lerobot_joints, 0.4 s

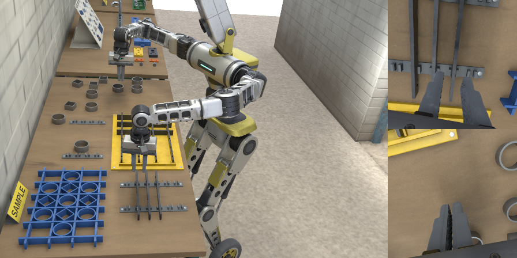R joints 86 84 -74 125 -83 100 -19, 325 -345 152, 0 0 -100, 87 -49 0, 4. L joints 99 30 -109 60 -75 82 81, 576 235 94, 0 0 -100, 80 -60 0, 24. Torso joints 399. Base. Camera 1223 1248 975, -56 -65 -51, -79 61 10
{"right_j1.pos": 86.4, "right_j2.pos": 84.2, "right_j3.pos": -73.9, "right_j4.pos": 125.0, "right_j5.pos": -83.1, "right_j6.pos": 100.4, "right_j7.pos": -19.2, "right_grip.pos": 3, "left_j1.pos": 99.5, "left_j2.pos": 29.6, "left_j3.pos": -109.4, "left_j4.pos": 60.2, "left_j5.pos": -75.1, "left_j6.pos": 81.6, "left_j7.pos": 81.0, "left_grip.pos": 22, "t1.pos": 399.2, "forward.pos": 0.0, "left.pos": 0.0, "turn_left.pos": 0.0}

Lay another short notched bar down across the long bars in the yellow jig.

{"right_j1.pos": 86.4, "right_j2.pos": 84.2, "right_j3.pos": -73.9, "right_j4.pos": 124.9, "right_j5.pos": -83.1, "right_j6.pos": 100.4, "right_j7.pos": -19.2, "right_grip.pos": 6, "left_j1.pos": 97.9, "left_j2.pos": 27.8, "left_j3.pos": -109.4, "left_j4.pos": 50.6, "left_j5.pos": -74.5, "left_j6.pos": 82.7, "left_j7.pos": 80.9, "left_grip.pos": 22, "t1.pos": 399.2, "forward.pos": 0.0, "left.pos": 0.0, "turn_left.pos": 0.0}
